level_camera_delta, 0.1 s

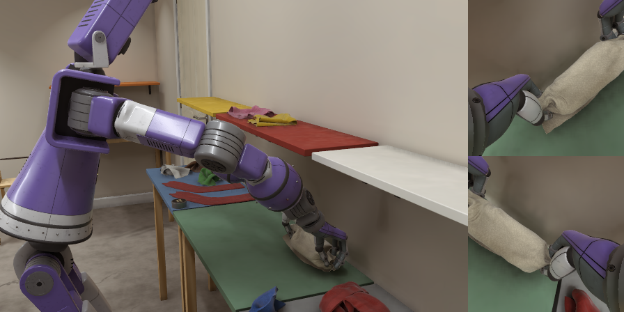R 250 561 1160, 4 100 2, 91 -4 41, 0, tips 16 41 123, 20 57 125, 4 57 125, -13 52 122. L 183 563 1356, 4 100 2, -98 4 -21, 0, tips 15 -38 124, 20 -53 126, 4 -51 125, -13 -48 122. Base. Camera 605, 0 22 98, 100 2 0

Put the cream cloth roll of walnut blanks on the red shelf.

R498491499500499499499t501510496i500491496m500496498r500501500 L497491499500501500500t502485494i499512496m500504498r500499500 B500500500
